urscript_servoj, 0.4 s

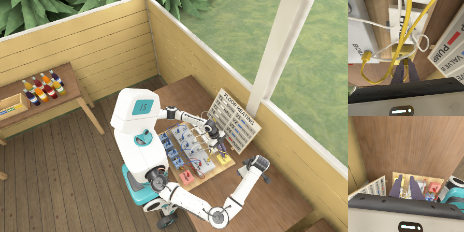R joints 101 62 -83 83 -74 101 114, 485 -355 243, 1 24 -97, -100 0 -1, 27. L joints 64 2 -68 70 67 -65 -16, 533 -163 69, 15 -56 -82, 96 26 0, 15. Torso joints 347. Base. Camera 28 -599 1383, 22 56 -80, 88 -46 -8
servoj([1.7599, 1.0802, -1.4523, 1.4402, -1.2847, 1.7608, 1.9961]) # right
rq_move(202) # right
servoj([1.1242, 0.0291, -1.1912, 1.2159, 1.1771, -1.1265, -0.2735]) # left
rq_move(226) # left
set_torso([0.347])
set_base([0.000, 0.000, 0.0000])

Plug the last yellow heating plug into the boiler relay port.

servoj([1.7609, 1.0785, -1.4520, 1.4368, -1.2843, 1.7628, 1.9951]) # right
servoj([1.1281, 0.0217, -1.1935, 1.2065, 1.1755, -1.1377, -0.2720]) # left
rq_move(255) # left
set_base([0.000, 0.000, -0.0002])
